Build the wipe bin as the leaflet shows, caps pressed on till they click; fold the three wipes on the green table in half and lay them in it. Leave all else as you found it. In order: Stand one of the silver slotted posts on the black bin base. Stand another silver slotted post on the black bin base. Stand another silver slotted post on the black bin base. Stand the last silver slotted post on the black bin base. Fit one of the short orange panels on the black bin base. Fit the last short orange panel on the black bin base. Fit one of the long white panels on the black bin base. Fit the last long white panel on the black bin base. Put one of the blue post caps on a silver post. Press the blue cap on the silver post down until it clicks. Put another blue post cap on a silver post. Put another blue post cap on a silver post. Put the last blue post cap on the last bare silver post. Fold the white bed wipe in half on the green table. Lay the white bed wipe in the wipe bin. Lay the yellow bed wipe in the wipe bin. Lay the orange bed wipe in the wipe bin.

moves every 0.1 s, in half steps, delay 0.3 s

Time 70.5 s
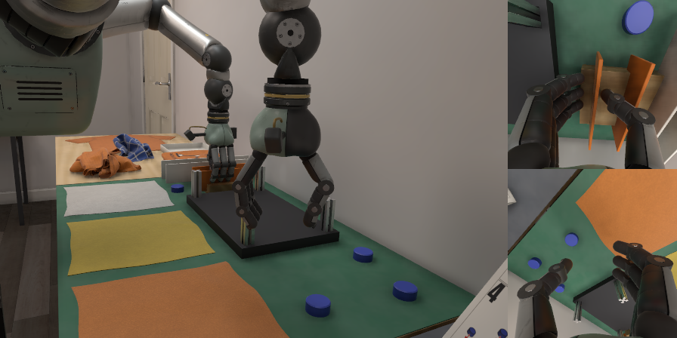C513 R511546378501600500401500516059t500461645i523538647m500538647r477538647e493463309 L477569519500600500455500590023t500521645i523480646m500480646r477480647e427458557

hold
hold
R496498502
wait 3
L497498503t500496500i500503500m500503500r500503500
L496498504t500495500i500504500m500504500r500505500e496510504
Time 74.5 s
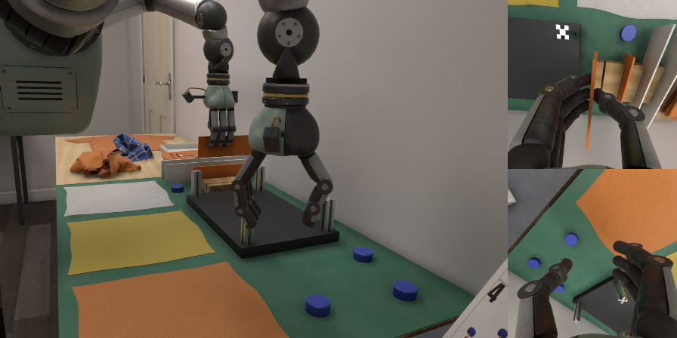C513 R511546379501600500401501516059t500461645i523538647m500538647r477538647e494462310 L478544510500600500456500590000t500508644i523492646m500492646r477492647e424446554

L499500477e516492485
L498500490e508494491
hold
hold
hold
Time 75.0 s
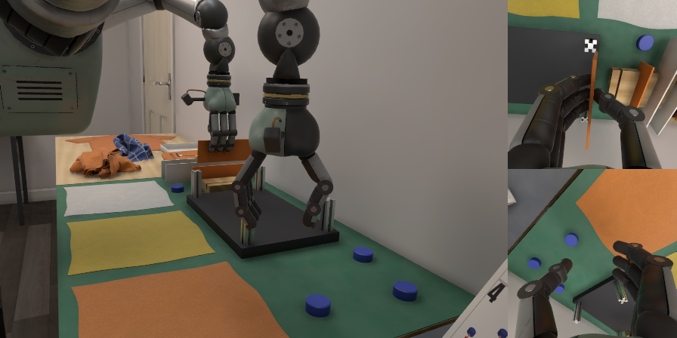C513 R511547379501600500401501516059t500461645i523538647m500538647r477538647e494462310 L479545499500600500456500590000t500508644i523492646m500492646r477492647e432445549

hold
hold
L497498503t500471481
hold
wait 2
L497500500
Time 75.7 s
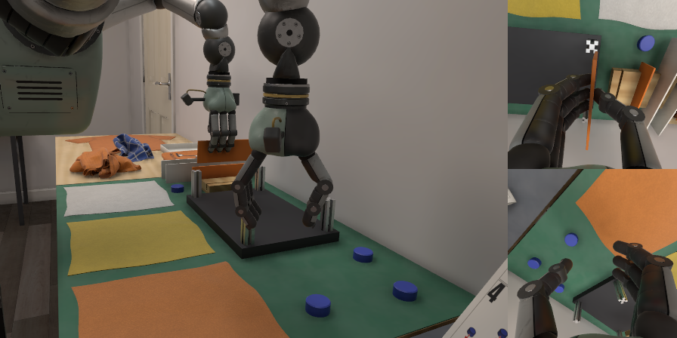C513 R511546379501600500401501516059t500461645i523538647m500538647r477538647e494462310 L479545499500600500456500590000t500508644i523492646m500492646r477492647e432445548

L497502500499502499500
L499506499497502497500
L500508497494500495500
L500510497494500495500
L499508499494502495500
L499506499494502497500
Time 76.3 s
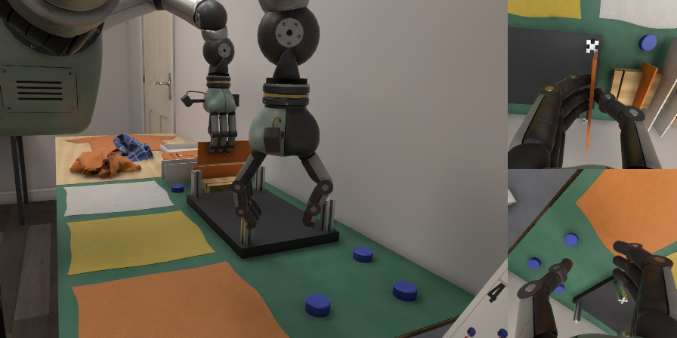C513 R511546379501600500401501516059t500461645i523538647m500538647r477538647e494462310 L479546499501600498457502590000t500508644i523492646m500492646r477492647e431445549

L499504499
hold
hold
hold
L500498500
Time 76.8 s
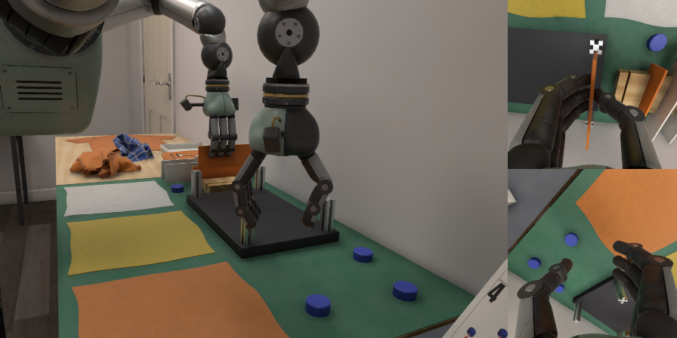C513 R511546379501600500401501516059t500461645i523538647m500538647r477538647e494462310 L480548498504600494458507590000t500508644i523492646m500492646r477492647e429448552

hold
L500500500
L497502500
L497502500
L497504500
L499504501
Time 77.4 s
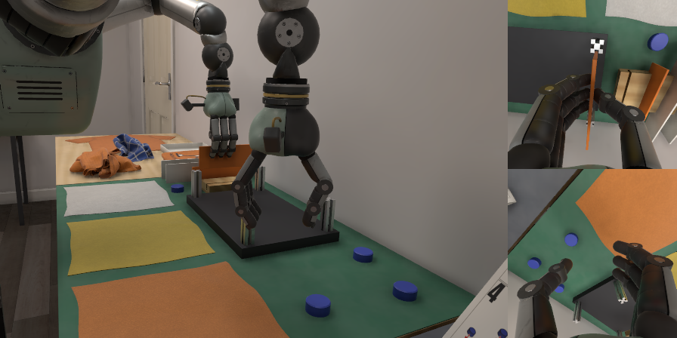C513 R511546379501600500401501516059t500461645i523538647m500538647r477538647e494462310 L480548498504600494458507590000t500508644i523492646m500492646r477492647e430448552

L499506501
L497506500
L497504500
L497502500
hold
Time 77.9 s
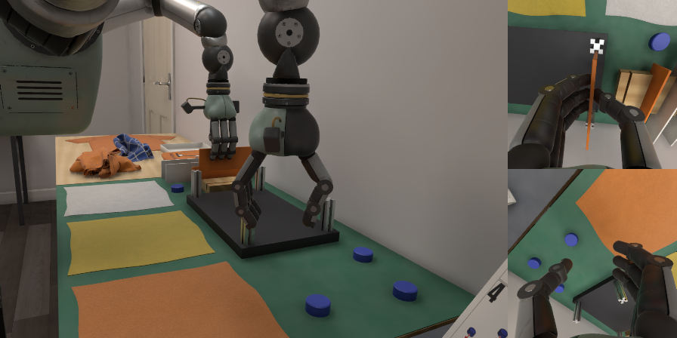C513 R511546379501600500401501516059t500461645i523538647m500538647r477538647e494462310 L480550498504600494458507590000t500508644i523492646m500492646r477492647e430449552

hold
Lt500471482i500517492m500517492r500520490
hold
L497504500
L497508500
L497514500
L497518500
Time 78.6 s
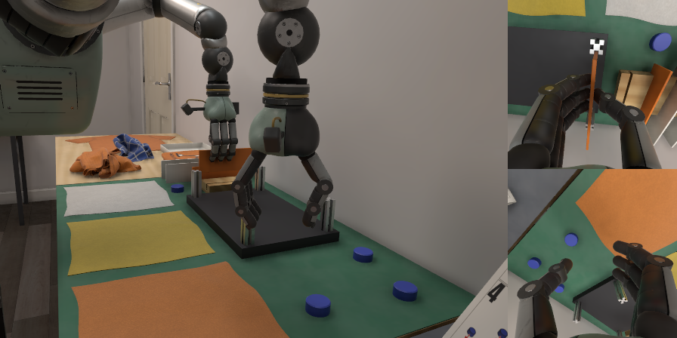C513 R511546379501600500401501516059t500461645i523538647m500538647r477538647e494462310 L480551498504600494458507590000t500508645i523492646m500492646r477492647e430450552

L497520500
L497522500
L497526500
L497526500
L497524500
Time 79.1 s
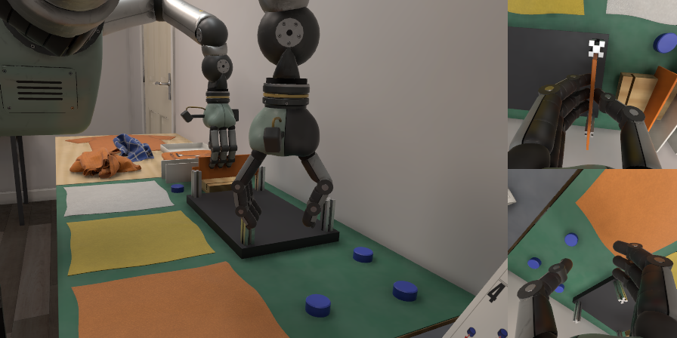C513 R511546379501600500401501516059t500461645i523538647m500538647r477538647e494462310 L480556498503600494458507590000t500508645i523492646m500492646r477492647e432452552

L499522501e508510497
L500520500e507508498
L497516500e506510500
L497512500e504508501
L497508500
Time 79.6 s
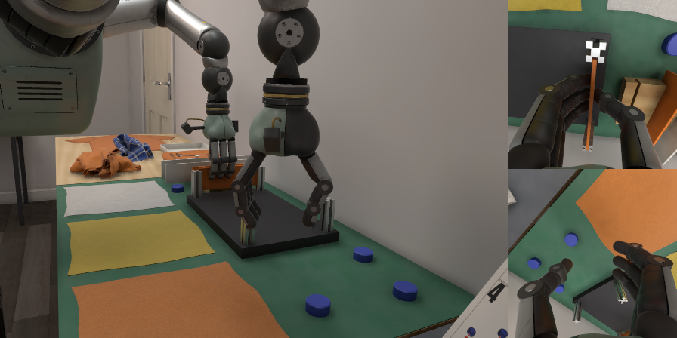C513 R511546379501600500401501516059t500461645i523538647m500538647r477538647e494462310 L480563498503600494458507590000t500508645i523492646m500492646r477492647e434456552

L499506501
L499504501
hold
hold
L497502500
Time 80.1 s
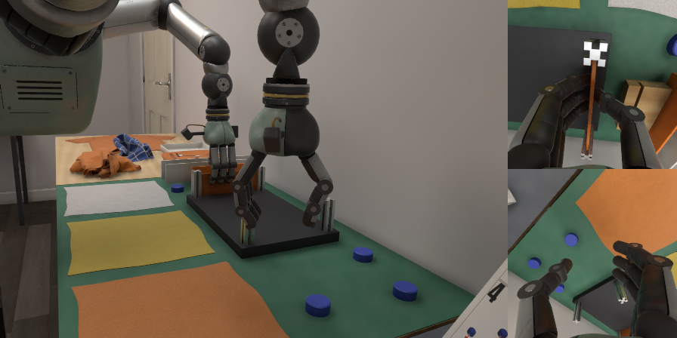C513 R511546379501600500401501516059t500461645i523538647m500538647r477538647e494462310 L480566498503600494458507590000t500508645i523492646m500492646r477492647e435458552

L497504500
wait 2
Lt500485492i500509496m500509496r500510495
L497504500t500501500i500501500m500501500r500501500
Li500499500m500499500r500499500
hold
Lt500500499i500499500m500499500r500499500
Li500499500m500499500r500499500
Lt500505500i500495500m500495500r500495500
Lt500510500i500490500m500490500r500490499
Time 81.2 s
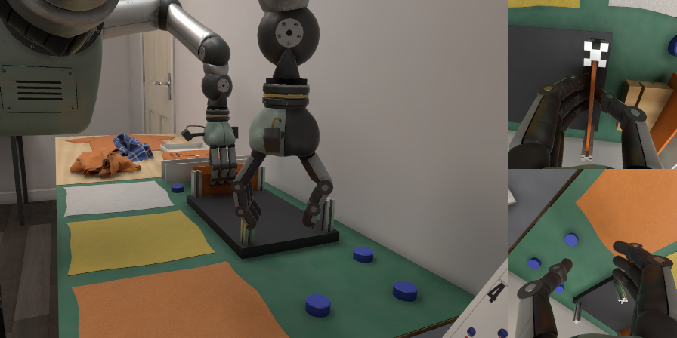C513 R511547379501600500401501516059t500461645i523538647m500538647r477538647e494462310 L480566498504600494458507590002t500510645i523490646m500491646r477491647e435459552

Lt500512500i500490500m500490500
Lt500508500i500494500m500494500r500493500
Lt500504500
hold
hold
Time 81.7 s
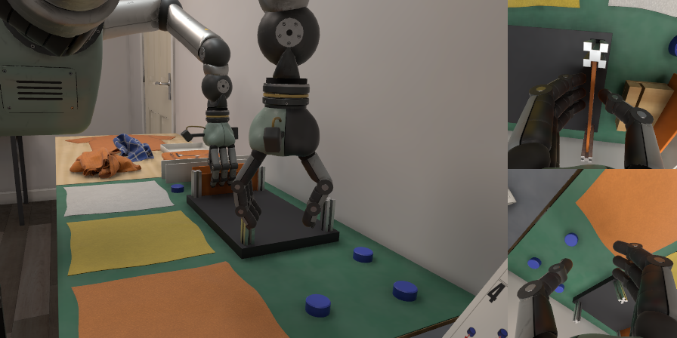C513 R511546379501600500401501516059t500461645i523538647m500538647r477538647e494462310 L480567498504600494458507590021t500519645i523481646m500481646r477482646e436459552

hold
L499490501
L499480501
L497462500
L496448502
L495444512
L493452523
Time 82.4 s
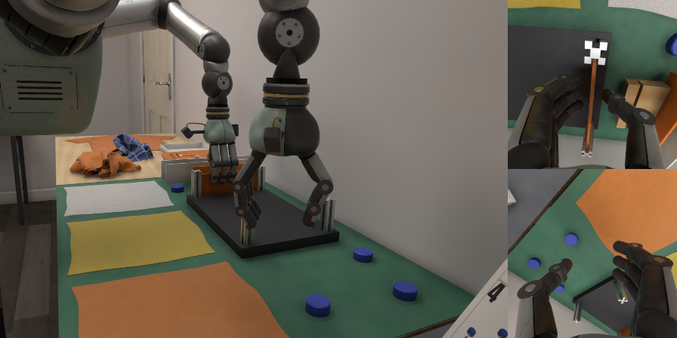C513 R511546379501600500401501516059t500461645i523538647m500538647r477538647e494462310 L480564498504600494458507590024t500522645i523480646m500480646r477480647e435458552

L488470540501498501500e464478513
L483488552
L483496557504500501500
L483500557504500501500
L483500557503498503500
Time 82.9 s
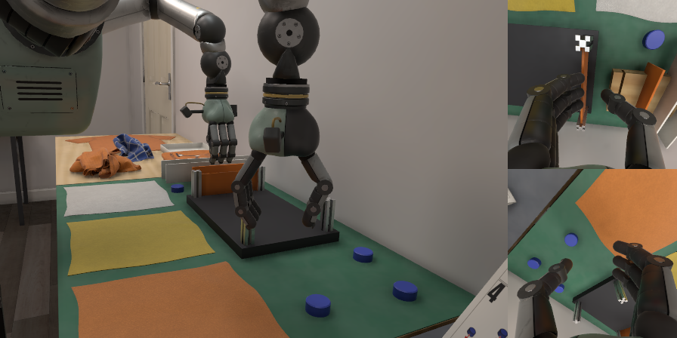C513 R511547379501600500401501516059t500461645i523538647m500538647r477538647e494462310 L478552504504600495457506590024t500522645i523480646m500480646r477480647e427451554

L483500557503498503500
L483500557
L483500557504500501500e468498512
L484506556504498501500
L487516550504498501500
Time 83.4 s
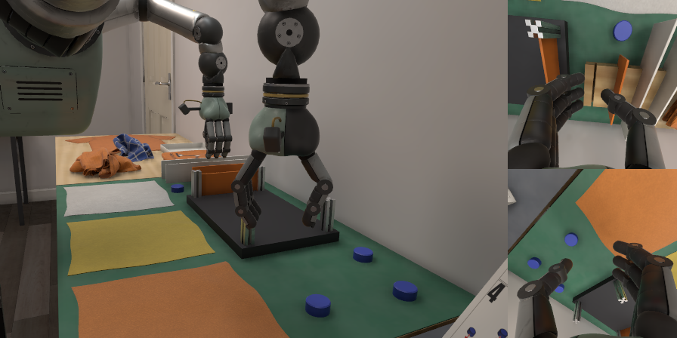C513 R511546379501600500401501516059t500461645i523538647m500538647r477538647e494462310 L474552520502600497456503590024t500522645i523480646m500480646r477480647e417452559

L489534533
L492550517
L497556506
L499556501
L499542499e513532504
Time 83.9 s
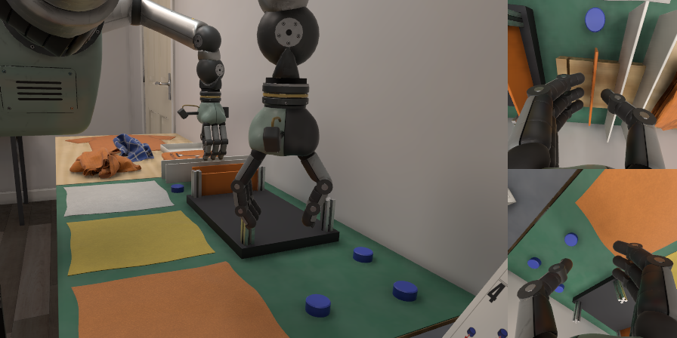C513 R511546379501600500401501516059t500461645i523538647m500538647r477538647e494462310 L471558532501600500455501590024t500522645i523480646m500480646r477480647e410455562

L497524500e503528506
L497510500500500500500e503516503
hold
hold
hold
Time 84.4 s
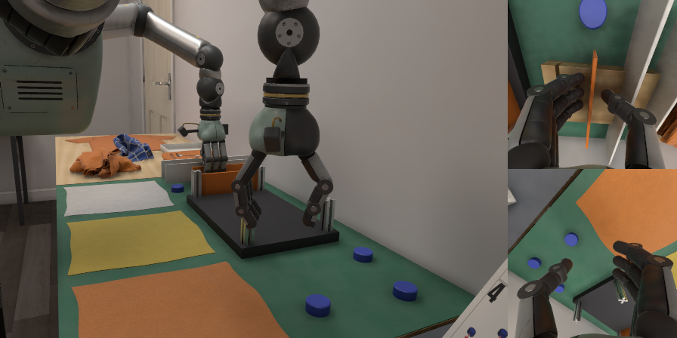C513 R511546379501600500401501516059t500461645i523538647m500538647r477538647e494462310 L471569532501600500455500590024t500522645i523480646m500480646r477480647e413463564

hold
L499498499
L500498497
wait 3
Lt500497500i500503500m500503500r500503500
Lt500496500i500505500m500505500r500505500
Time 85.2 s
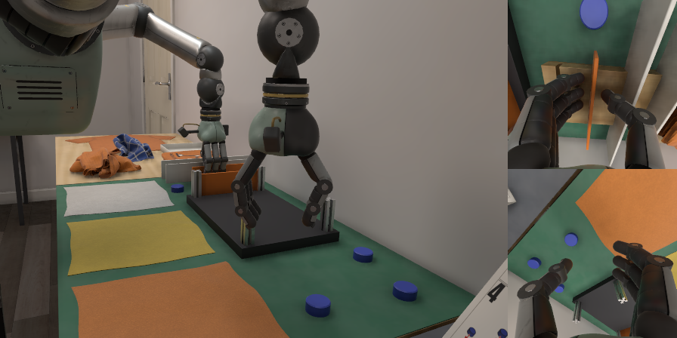C513 R511546379501600500401501516059t500461645i523538647m500538647r477538647e494462310 L471569532500600500456500590024t500522645i523480646m500480646r477480647e413463564

Lt500496500r500505500
Lt500496500i500505500m500505500r500505500
Lt500496500i500505500m500505500r500505500
Lt500496500i500505500m500505500r500505500
Lt500496500i500505500m500505500r500505500
Lt500496500i500505500m500505500r500505500
Lt500496500i500505500m500505500r500505500
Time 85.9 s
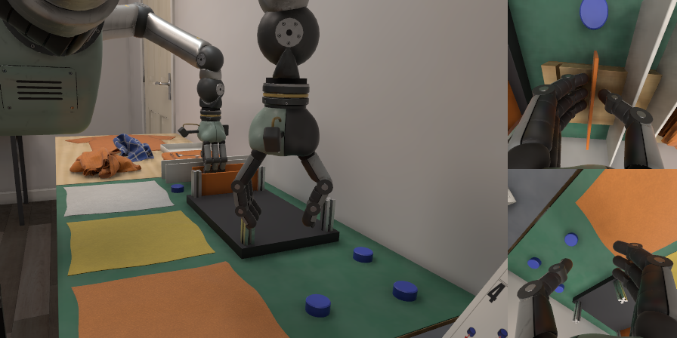C513 R511546379501600500401501516059t500461645i523538647m500538647r477538647e494462310 L471569532500600500456500590013t500517645i523487646m500487646r477486647e413463564

Lt500496500i500505500m500505500r500505500
Lt500498501i500501500m500500499r500501500
Lt500489495i500506497m500506497r500506497
Lt500478488i500512494m500512494r500512494
Lt500470480i500517491m500518492r500518491
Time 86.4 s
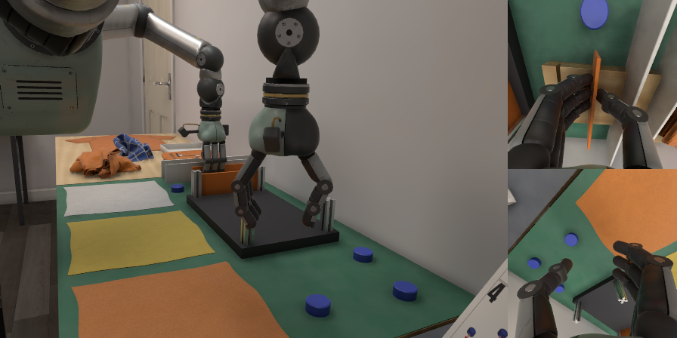C513 R511546379501600500401501516059t500461645i523538647m500538647r477538647e494462310 L471569532500600500456500590002t500512645i523493647m500493647r477492647e413463564

Lt500472481m500517492
Lt500472482i500518491m500518492r500518491
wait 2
L499488501
L497474500
L497450500
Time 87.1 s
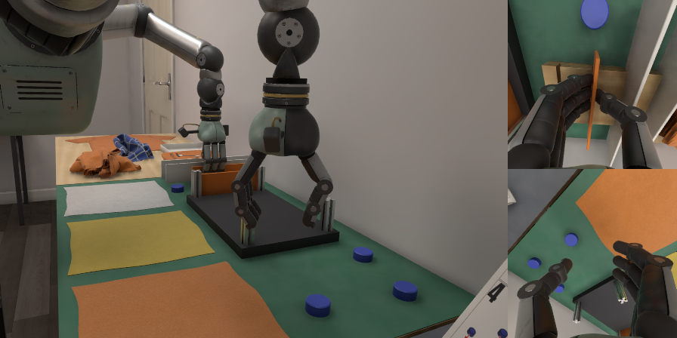C513 R511546379501600500401501516059t500461645i523538647m500538647r477538647e494462310 L471569532500600500456501590000t500509644i523494646m500493646r477493647e413463564

L496434502
R497498500 L497426500
L498428496
L504430487e499462489
L509438475e512460484
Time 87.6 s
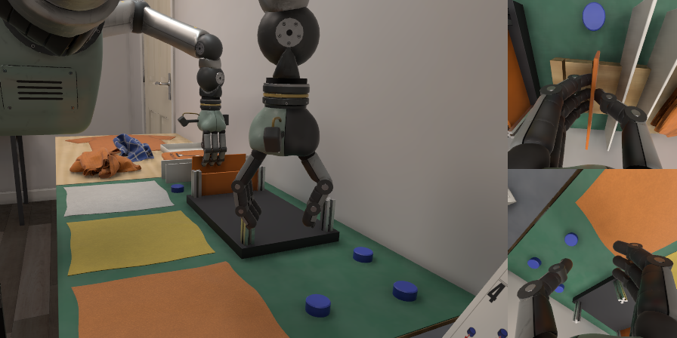C513 R511546379501600500401501516059t500461645i523538647m500538647r477538647e494462310 L471560532501600500456500590000t500509644i523494646m500494647r477493647e410459564

L516458455e531456474
L522482439e549462469
L526494432e557476470
L525500431e558488472
L525502431e559492470
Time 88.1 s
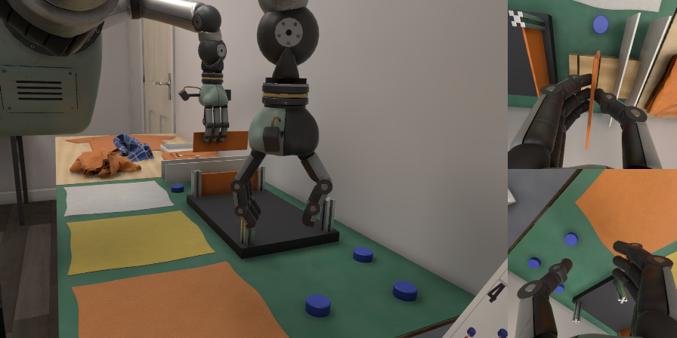C513 R511546379501600500401501516059t500461645i523538647m500538647r477538647e494462310 L473543527501600500455500590000t500509644i523494646m500494647r477493647e411449560

L524500432e558494469
L525500431e558498466
L526500432e556496462
L525500434
L524500432
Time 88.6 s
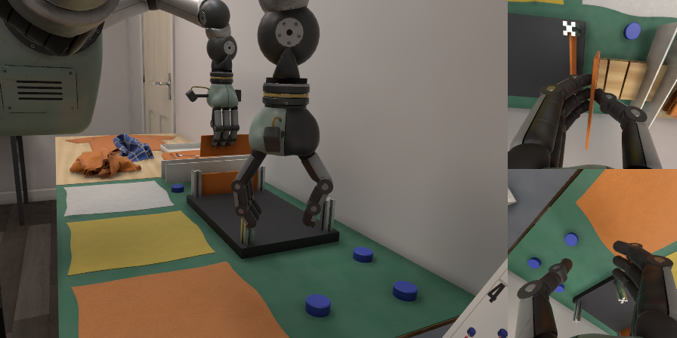C513 R511546379501600500401501516059t500461645i523538647m500538647r477538647e494462310 L481543508500600500455500590000t500509644i523494646m500494647r477493647e427445552

L525500431
L525498434
L525498434e547498451
L524500435e544498448
L524500432499502499500e544502445
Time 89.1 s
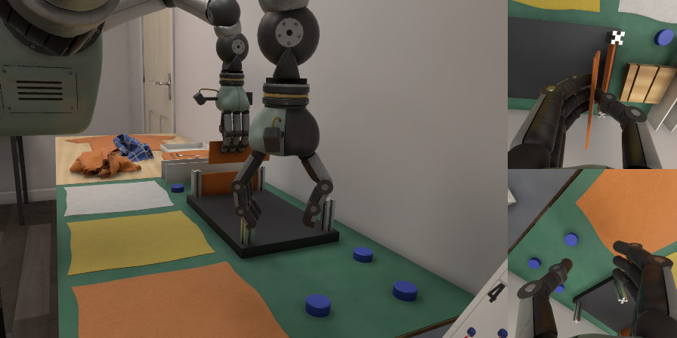C513 R511546379501600500401501516059t500461645i523538647m500538647r477538647e494462310 L488544490500600500455500590000t500509644i523494646m500494647r477493647e442444541

L524500432e541504446
L525500434
L525500434
L525500434
L525500434
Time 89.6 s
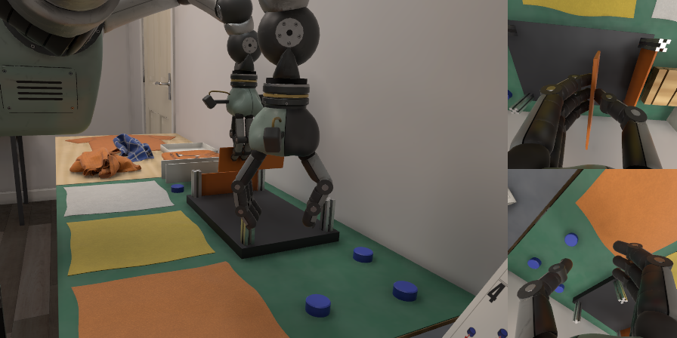C513 R511546379501600500401501516059t500461645i523538647m500538647r477538647e494462310 L496544471500600500456500590000t500509644i523494646m500494647r477493647e454444526

L522498434
L524498432
L524500432500500500500e523504427
L525500434t500473483m500518490
L525500434
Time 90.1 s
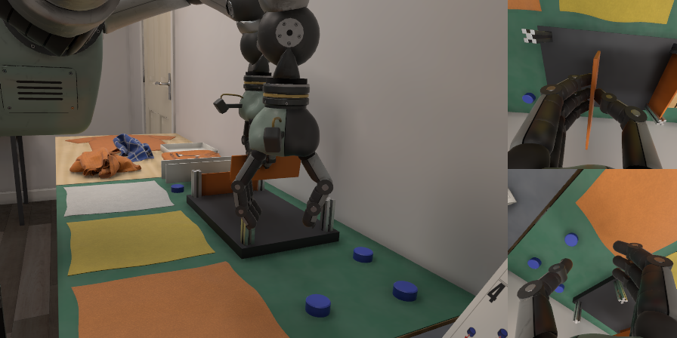C513 R511546379501600500401501516059t500461645i523538647m500538647r477538647e494462310 L504544453500600500456500590000t500509644i523494646m500494647r477493647e463446510

L522500437
L516498452
L509498473
L502498489
hold
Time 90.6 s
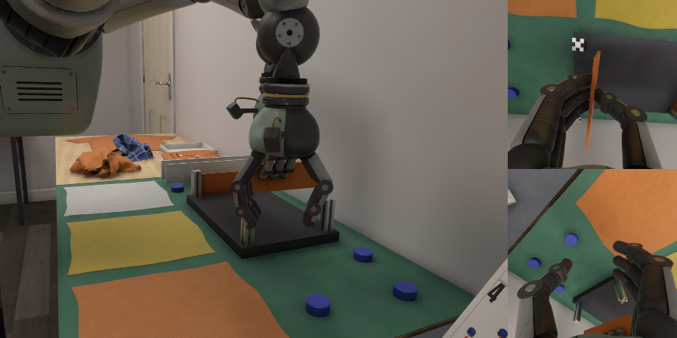C513 R511546379501600500401501516059t500461645i523538647m500538647r477538647e494462310 L511545434500600500456500590000t500509644i523494646m500494646r477493647e469449491

hold
hold
hold
hold
L497498503
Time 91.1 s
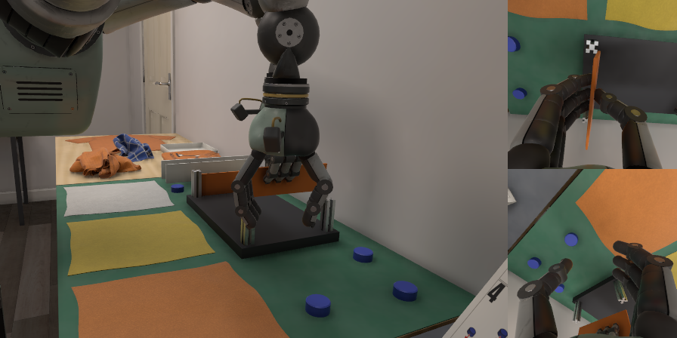C513 R511546379501600500401501516059t500461645i523538647m500538647r477538647e494462310 L513545430500600500456500590000t500509644i523494646m500494646r477493647e469449487

hold
hold
L496498502
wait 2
L499500501
L499500501499500499500
L499502499494500497500
L499504499491500495500
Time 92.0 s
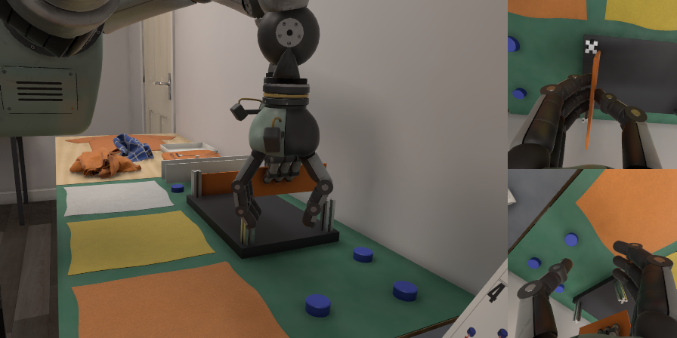C513 R511546379501600500401501516059t500461645i523538647m500538647r477538647e494462310 L512545431500600500456500590000t500509644i523494646m500494646r477493647e469449488

L500506500491500495500
L500506497491500495500
L500506497491500495500r500519490
L500504497491500495500
L500502500494500495500
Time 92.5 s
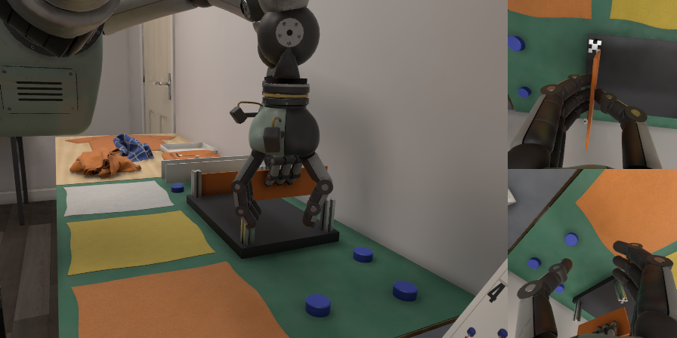C513 R511546379501600500401501516059t500461645i523538647m500538647r477538647e494462310 L513547430503600494456507590000t500509644i523494646m500494646r477493647e470451492

L497502500497500497500
L497500500499500499500
hold
hold
L497498503
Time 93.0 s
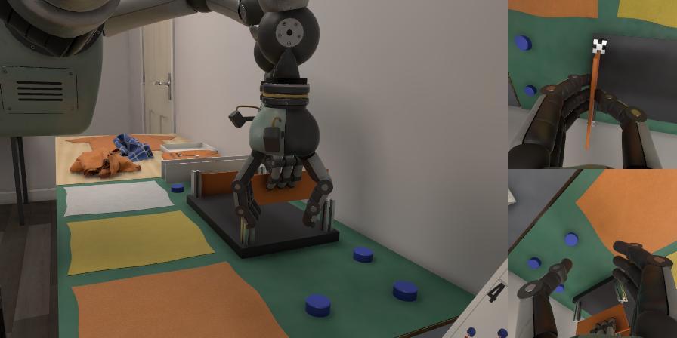C513 R511546379501600500401501516059t500461645i523538647m500538647r477538647e494462310 L513548429507599489457513589000t500509644i523494646m500494646r477493646e469453497

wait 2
L497500500
L497502500
L497502500
L499502501
L499504501
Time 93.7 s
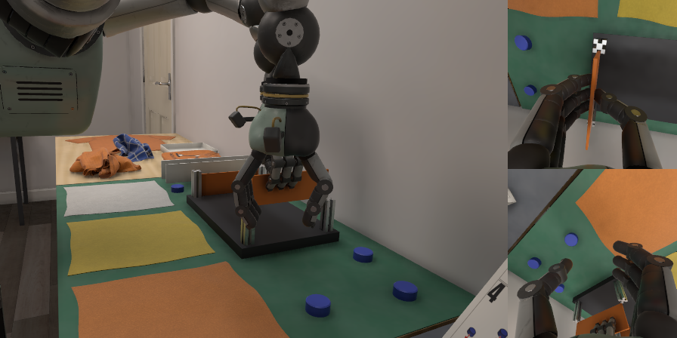C513 R511546379501600500401501516059t500461645i523538647m500538647r477538647e494462310 L514548429507599489457513589000t500509644i523494646m500494646r477493646e469453497

L497506500
L497508500
L497506500
L497502500
hold
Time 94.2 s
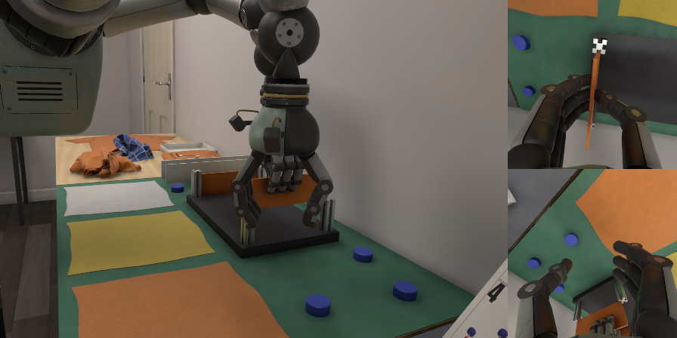C513 R511546379501600500401501516059t500461645i523538647m500538647r477538647e494462310 L514550429507599489457513589000t500509644i523494646m500494646r477493646e470454497

hold
L496504502
L496510502e501502496
L499516501
L499518501t500474484
L497520500
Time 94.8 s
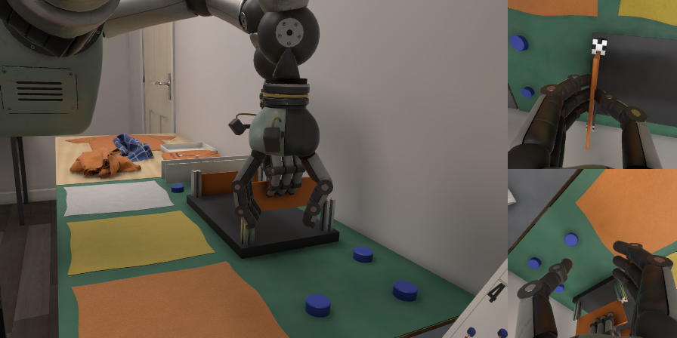C513 R511546379501600500401501516059t500461645i523538647m500538647r477538647e494462310 L514552429507599489457513589000t500509644i523494646m500494646r477493646e470455497

L497522500
L497524500
L497526500
L497524500
L497522503
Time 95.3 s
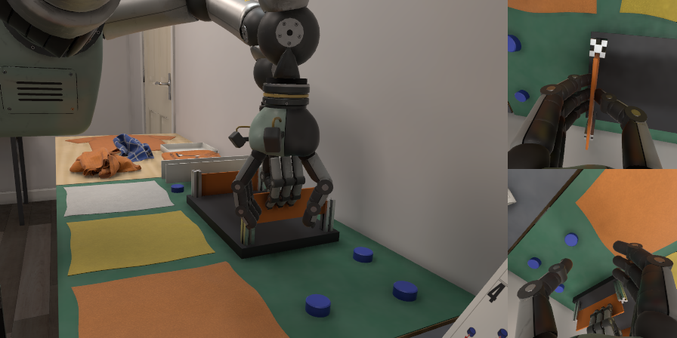C513 R511546379501600500401501516059t500461645i523538647m500538647r477538647e494462310 L514558429507599489457513589000t500509644i523494646m500494646r477493646e471458496

L497518503
L499516501
L497512500
L497508500
L497506500
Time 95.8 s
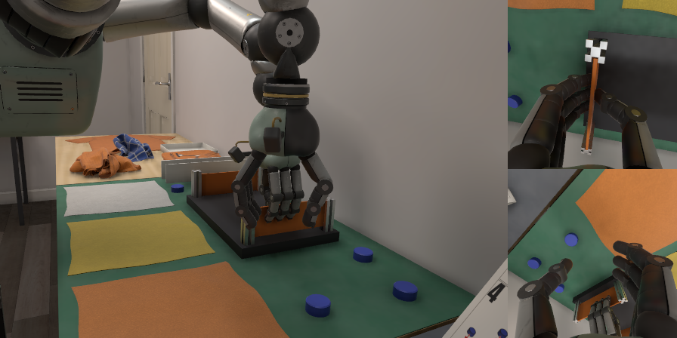C513 R511546379501600500401501516059t500461645i523538647m500538647r477538647e494462310 L514564429507599489457513589000t500509644i523494646m500494646r477493646e472462496

hold
L497502500
hold
hold
Lt500480489i500513494m500514493r500515493
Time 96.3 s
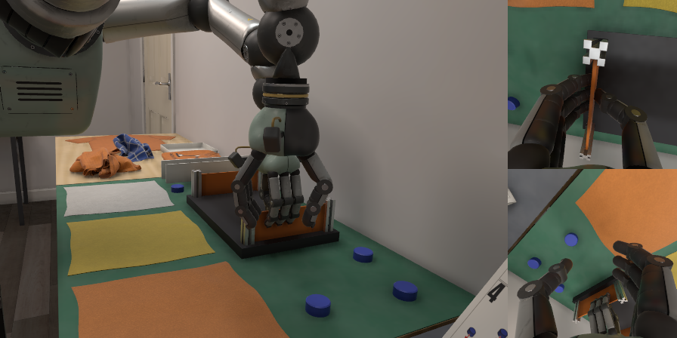C513 R511546379501600500401501516059t500461645i523538647m500538647r477538647e494462310 L514566429507599489457513589000t500509644i523494646m500494646r477493646e472464495

Lt500493497i500505498m500505498r500505498
Lt500501500i500499500m500499500r500499500
hold
Li500499500m500499500r500499500
Lt500501500
Lt500503500i500497500m500498500r500497500
L496500502t500508500i500491499m500491499r500491499
Lt500513501i500489500m500489500r500489500
Lt500509501r500491500
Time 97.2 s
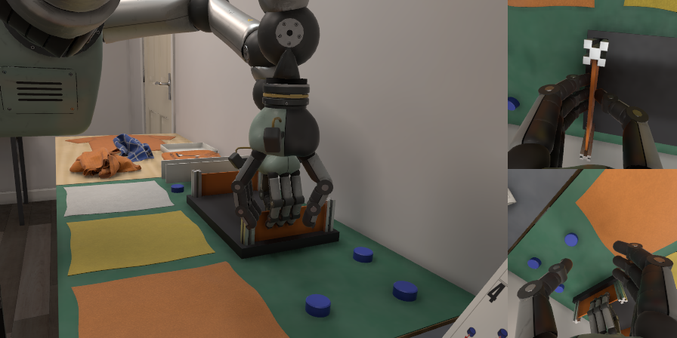C513 R511547379501600500401501516059t500461645i523538647m500538647r477538647e494462310 L514566429507599489457513589003t500511644i523491647m500491647r477491647e472464495

Lt500504500
hold
hold
Lt500500501
hold
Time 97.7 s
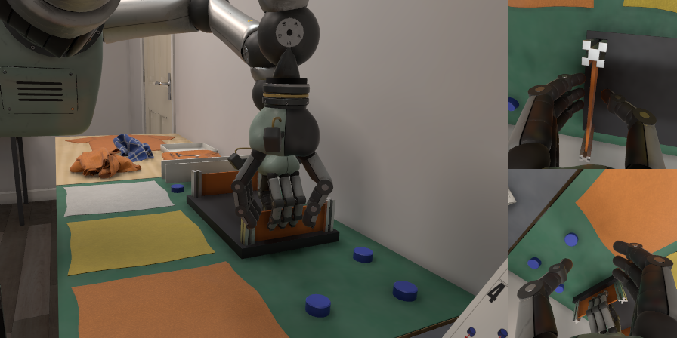C513 R511546379501600500401501516059t500461645i523538647m500538647r477538647e494462310 L514567429507599489457513589024t500522645i523481647m500481647r477480647e472464495

hold
L499486501
L499470501
L499444501e493464499
L495428509e488452508
L486436530e483458531
L477458555e481472548
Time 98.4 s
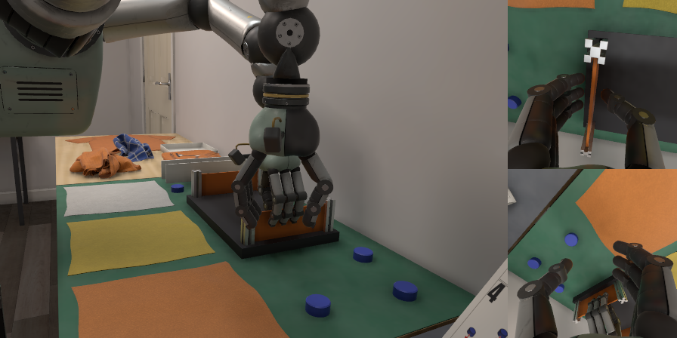C513 R511546379501600500401501516059t500461645i523538647m500538647r477538647e494462310 L514564429507599489457513589024t500522645i523480647m500480647r477480647e472462496

L472478572501500501500e479482559
L471492579503500503500e478490563
L470500581e474492565
L470500581501500501500
L469500582503500503500
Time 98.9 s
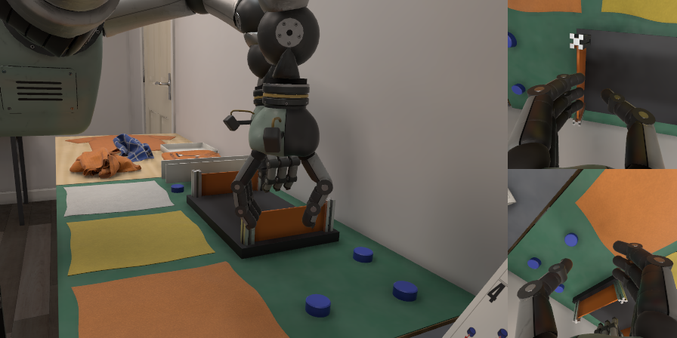C513 R511546379501600500401501516059t500461645i523538647m500538647r477538647e494462310 L510550440507599489457513589024t500522645i523480647m500480647r477480647e467452506

L469498582
L470498581503500503500
L470498581e460490553
L470500581503500500500
L470500581503500500500
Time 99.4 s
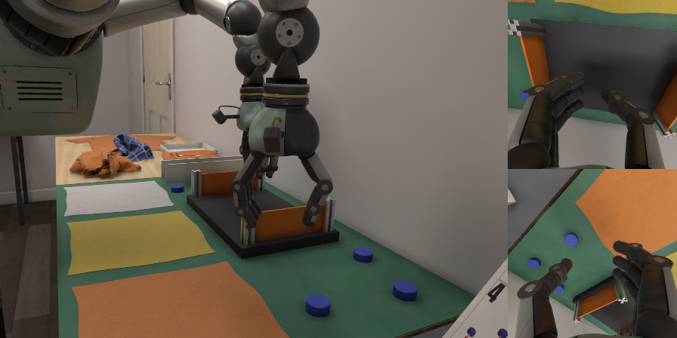C513 R511546379501600500401501516059t500461645i523538647m500538647r477538647e494462310 L502550462505599491456510589024t500522645i523480647m500480647r477480647e458451525

L469500582503500503500
L470498581503500503500
L470498581e450496544
L469500582504500501500e448492539
L469500582
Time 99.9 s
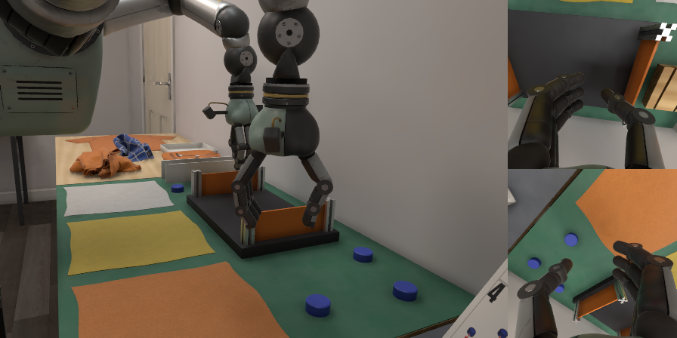C513 R511546379501600500401501516059t500461645i523538647m500538647r477538647e494462310 L494551484504600493456508590024t500522645i523480647m500480647r477480647e446450540

L470498581503498503500
L470498581
L470500581503500503500
L469500582e449500527
L470498581503500500500
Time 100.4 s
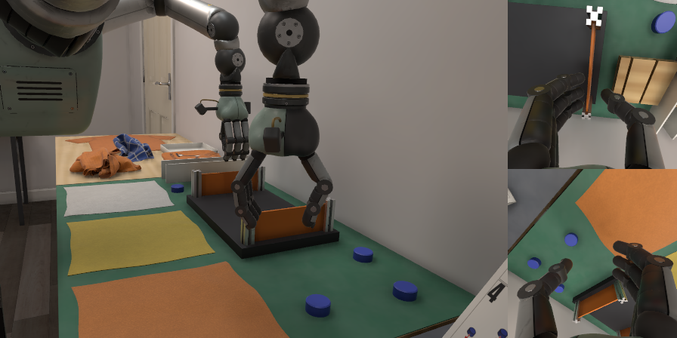C513 R511546379501600500401501516059t500461645i523538647m500538647r477538647e494462310 L487551506503600496456505590024t500522645i523480647m500480647r477480647e431449551

L471498579503500500500
L470500581504500501500
L469500582
L471502576503500503500e461504513
L475522566e475510510
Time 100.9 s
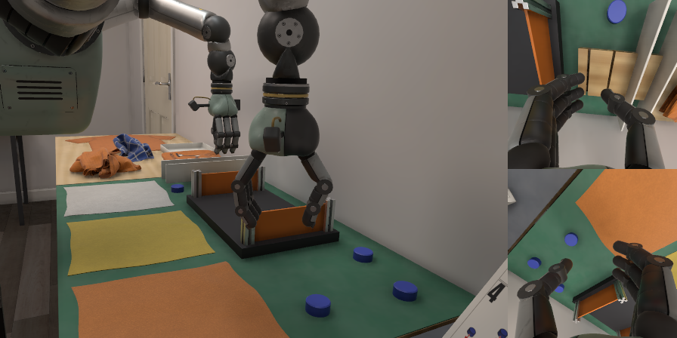C513 R511546379501600500401501516059t500461645i523538647m500538647r477538647e494462310 L479551527502600497456503590024t500522645i523480647m500480647r477480647e415451559

L481546550
L489568527503500500500e502546513
L496576507e515552511
L497560500e517542505
L499534499e507528504
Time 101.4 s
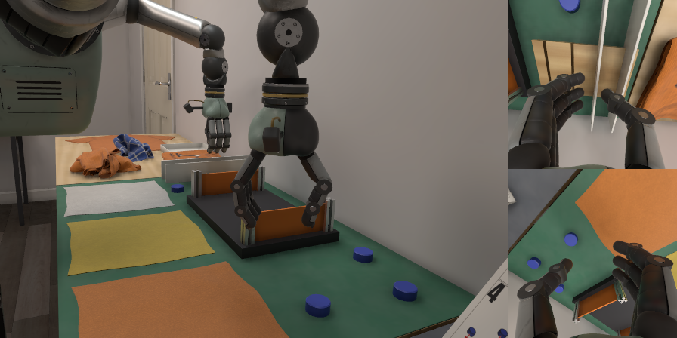C513 R511546379501600500401501516059t500461645i523538647m500538647r477538647e494462310 L472556547500600499456501590024t500522645i523480647m500480647r477480647e406455563

L499514499
hold
hold
hold
hold
